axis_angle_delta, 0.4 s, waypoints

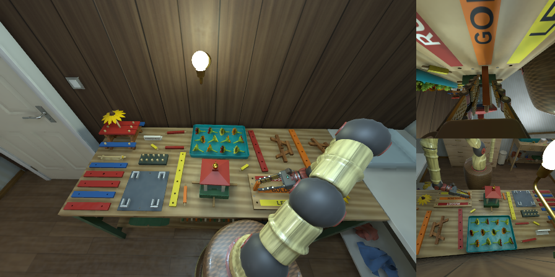R 316 -265 79, 31 81 -50, -93 36 1, 32. Base. Camera 48 156 924, 63 -23 -74, -35 -94 0

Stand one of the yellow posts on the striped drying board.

position: -1.4 -3.3 5.0; rotation: -0.59 0.15 0.79 3.7; gripper: 4.4
